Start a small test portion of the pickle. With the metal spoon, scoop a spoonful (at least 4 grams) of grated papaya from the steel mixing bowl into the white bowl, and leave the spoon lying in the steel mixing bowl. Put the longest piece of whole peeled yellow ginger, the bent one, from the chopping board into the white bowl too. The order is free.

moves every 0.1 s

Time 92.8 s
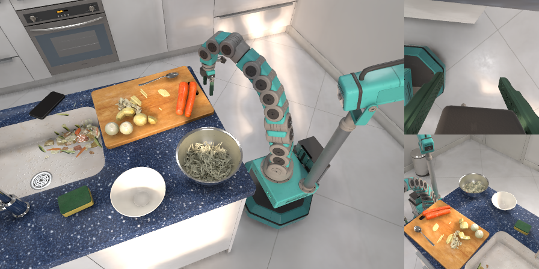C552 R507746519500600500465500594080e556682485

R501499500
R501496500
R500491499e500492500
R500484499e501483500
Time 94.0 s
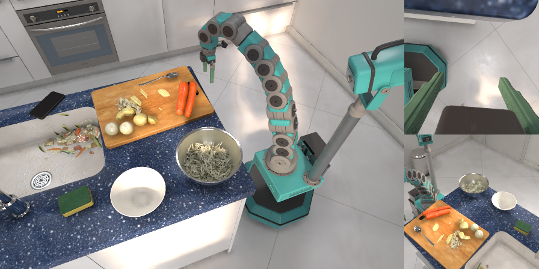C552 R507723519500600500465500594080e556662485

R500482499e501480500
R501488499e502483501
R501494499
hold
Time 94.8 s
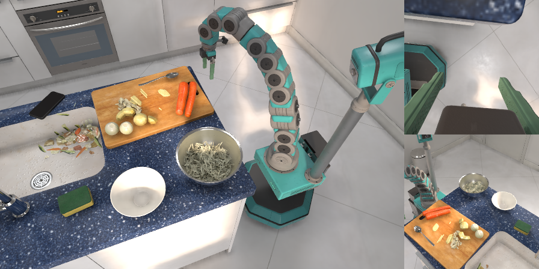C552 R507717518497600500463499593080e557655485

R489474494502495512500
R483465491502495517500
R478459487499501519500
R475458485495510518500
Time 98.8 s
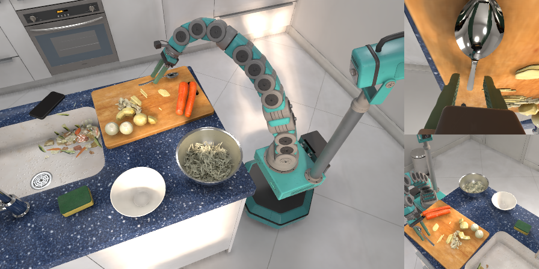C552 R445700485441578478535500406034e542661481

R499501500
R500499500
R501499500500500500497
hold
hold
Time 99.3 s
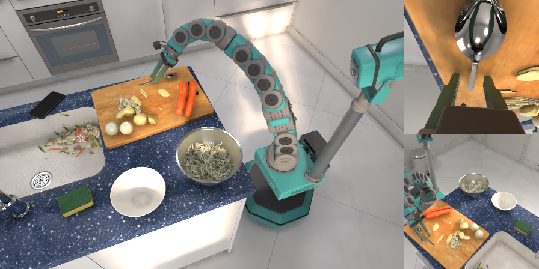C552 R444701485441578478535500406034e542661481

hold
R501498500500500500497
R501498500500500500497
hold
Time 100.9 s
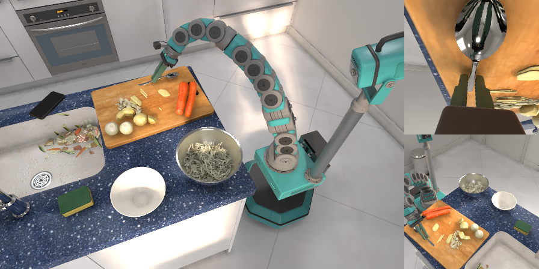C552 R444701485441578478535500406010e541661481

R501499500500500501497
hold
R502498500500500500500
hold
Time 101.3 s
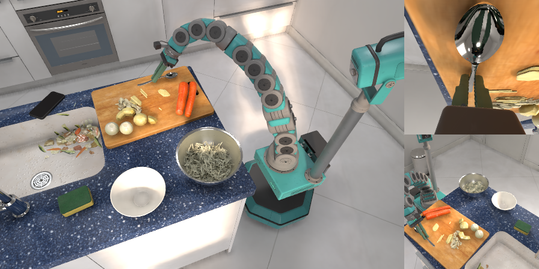C552 R444701485441578478535500406008e542661481

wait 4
R502498500
hold
hold
R501498499
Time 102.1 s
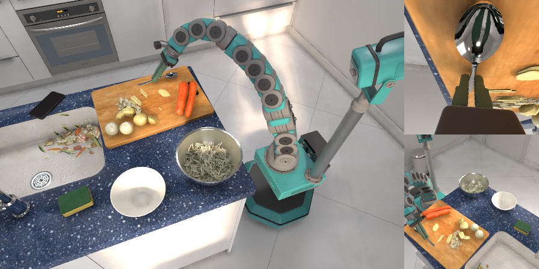C552 R445700485441578478535500406008e542661481

hold
hold
R502496500
R502493498
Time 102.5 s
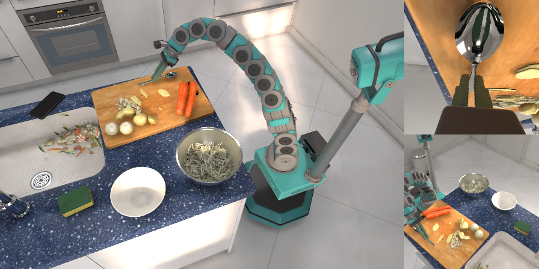C552 R445699485441578478535500406008e542661481

R504488491499497501500
R507483481499494502500
R512478469499490503500
R516475457499486504500
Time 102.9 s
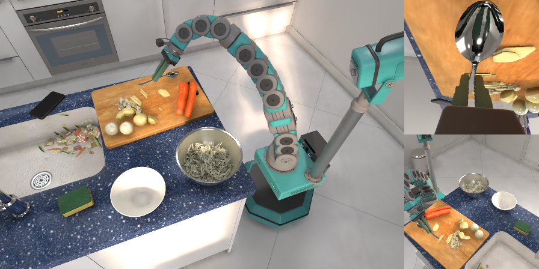C552 R448692474441575470545501411008e544659479

R519475450500481506500
R521476446501477508500
R523479445503474509500
R524480445505472510500
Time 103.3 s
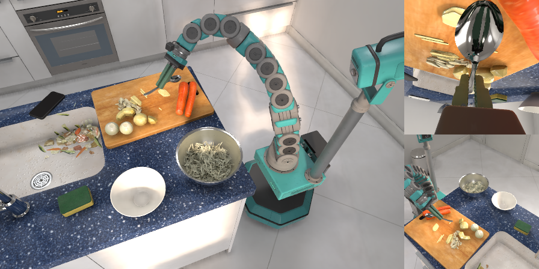C552 R458682452445569453572511432008e551655475

R524484446506471511500
R525487447506471512500
R526488449506471514500
R527489449505471514500
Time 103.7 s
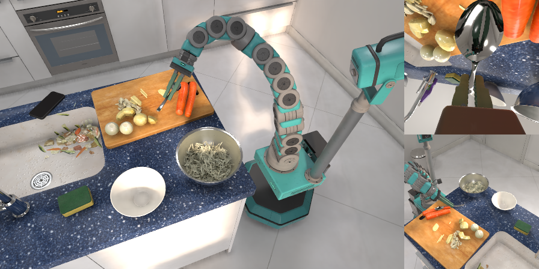C552 R468676429455565438589532469008e556653471

R527490448504471514500
R527491447503472515500
R529492446501473515500
R531492445499474513500e500499488
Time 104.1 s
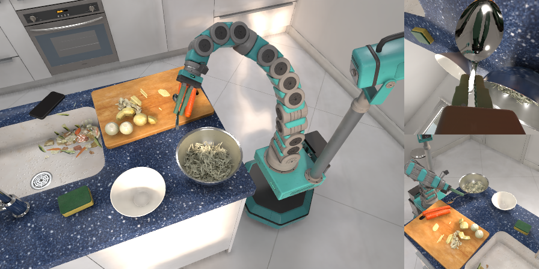C552 R480673406469559425585552506008e558652467

R531494444496476509500e497500486
R531495443494480504500e494503487
R531497445492485497500e492505487
R530499446490489490500
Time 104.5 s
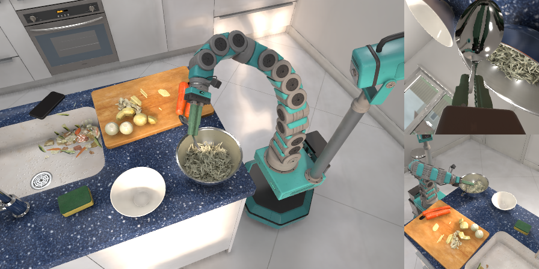C552 R494671382489550414580555522008e557653461

R528503450490494482500
R526505454491498475500
R523506461493501472500
R520509466495502471500
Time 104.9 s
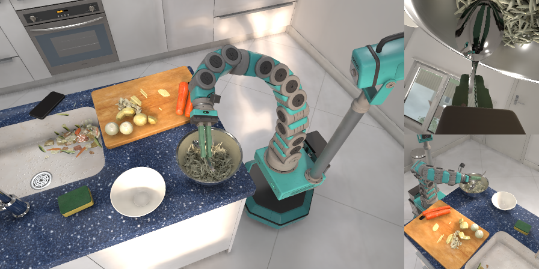C552 R504674362508540409595525519008e553655455

R516513474496502475500
R511515482497502481500
R507516490499501488500
R504515495500500494500
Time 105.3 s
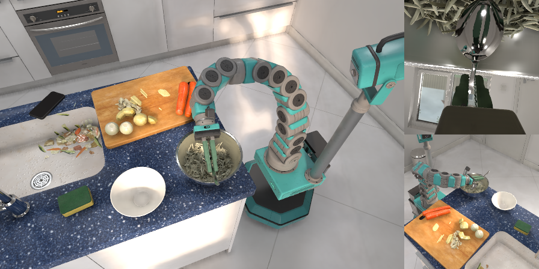C552 R509680355515534407599502517008e550659452

R501510499
R501505501500500499500
hold
R500500501
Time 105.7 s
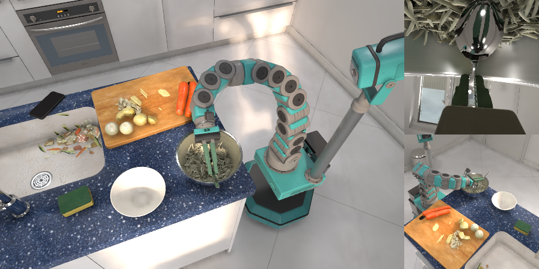C552 R509683355516534407599500517008e550660452

hold
hold
hold
hold
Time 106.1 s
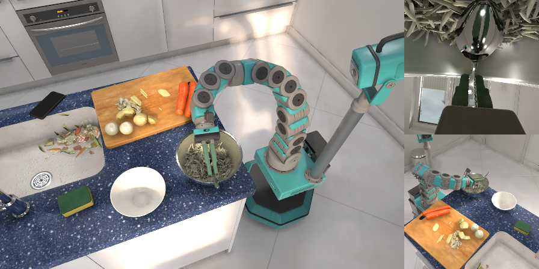C552 R509683355516534407599500517008e549660452

R501499502
hold
hold
R500500501
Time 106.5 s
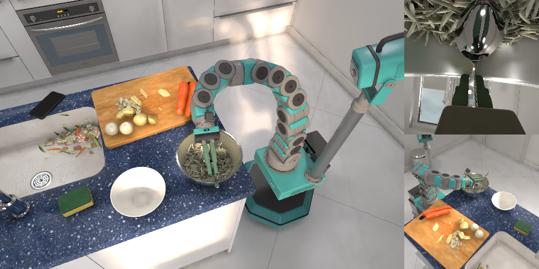C552 R509683355516534407599500517008e549660452

hold
hold
hold
R501499501500500500516
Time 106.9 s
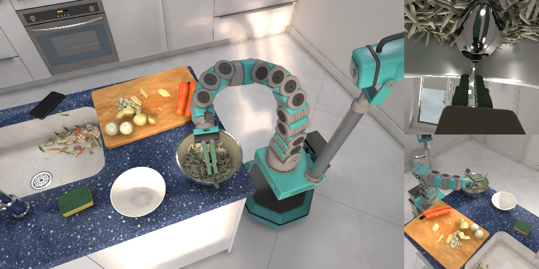C552 R508683355516534407599500517008e549660452

hold
hold
hold
hold
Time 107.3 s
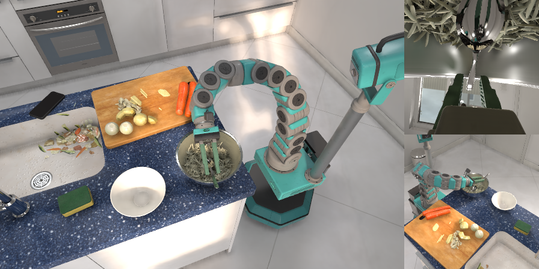C552 R508683355516534407599500517024e549660452

hold
hold
hold
hold
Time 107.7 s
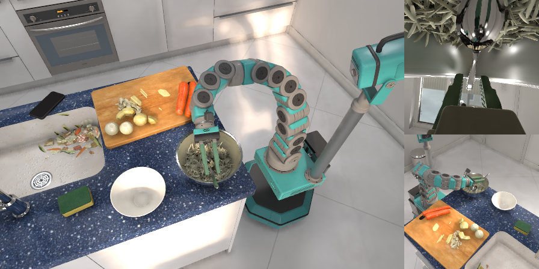C552 R508683355516534407599500517024e549660452

hold
hold
hold
hold
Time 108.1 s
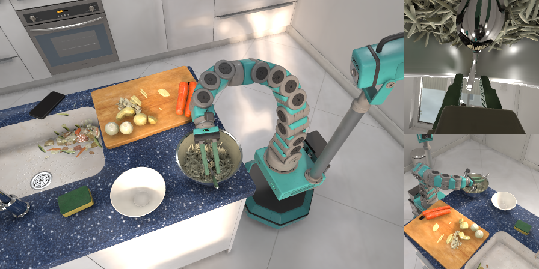C552 R508683355516534407599500517024e549660452

hold
hold
hold
hold
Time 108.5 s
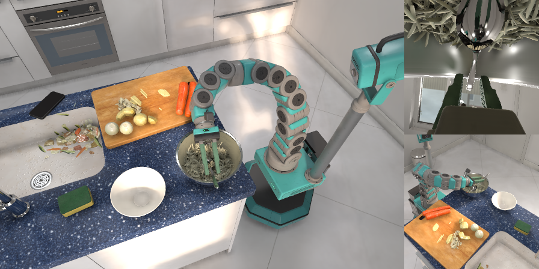C552 R508683355516534407599500517024e549660452

hold
hold
hold
hold
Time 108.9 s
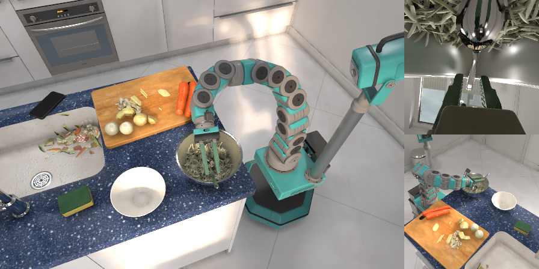C552 R508683355516534407599500517024e549660452

hold
hold
hold
hold
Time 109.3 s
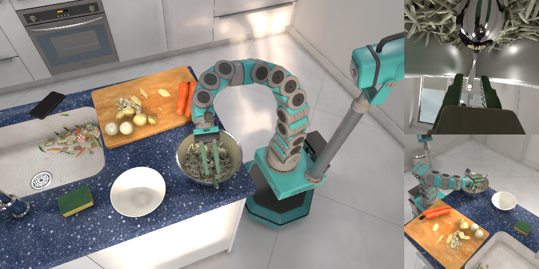C552 R508683355516534407599500517024e549660452

hold
hold
hold
hold
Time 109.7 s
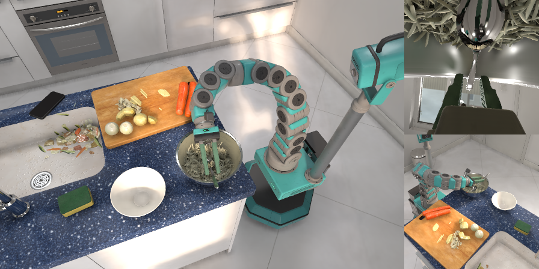C552 R508683355516534407599500517024e549660452

hold
hold
hold
hold
